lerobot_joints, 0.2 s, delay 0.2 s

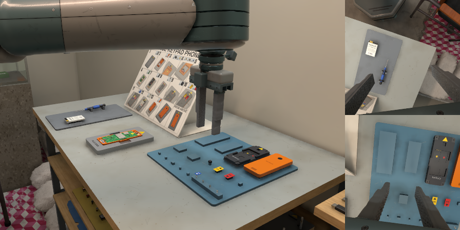R joints 99 69 -106 98 -87 82 -125, 566 -500 88, 0 1 -100, -45 -89 -1, 57. L joints 110 34 -98 97 107 -92 62, 612 166 259, 0 0 -100, 0 100 0, 128. Torso joints 710. Base. Camera -183 -811 402, 82 47 -33, 50 -87 0
{"right_j1.pos": 99.3, "right_j2.pos": 69.0, "right_j3.pos": -106.5, "right_j4.pos": 97.6, "right_j5.pos": -87.5, "right_j6.pos": 81.5, "right_j7.pos": -125.4, "right_grip.pos": 44, "left_j1.pos": 110.2, "left_j2.pos": 33.7, "left_j3.pos": -97.8, "left_j4.pos": 96.9, "left_j5.pos": 106.9, "left_j6.pos": -91.6, "left_j7.pos": 62.3, "left_grip.pos": 100, "t1.pos": 710.3, "forward.pos": 0.0, "left.pos": 0.0, "turn_left.pos": 0.0}

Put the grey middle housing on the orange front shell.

{"right_j1.pos": 96.4, "right_j2.pos": 69.9, "right_j3.pos": -105.2, "right_j4.pos": 82.0, "right_j5.pos": -86.7, "right_j6.pos": 80.8, "right_j7.pos": -141.7, "right_grip.pos": 47, "left_j1.pos": 110.2, "left_j2.pos": 33.7, "left_j3.pos": -97.8, "left_j4.pos": 96.9, "left_j5.pos": 106.9, "left_j6.pos": -91.6, "left_j7.pos": 62.3, "left_grip.pos": 100, "t1.pos": 710.5, "forward.pos": 0.0, "left.pos": 0.0, "turn_left.pos": 0.0}
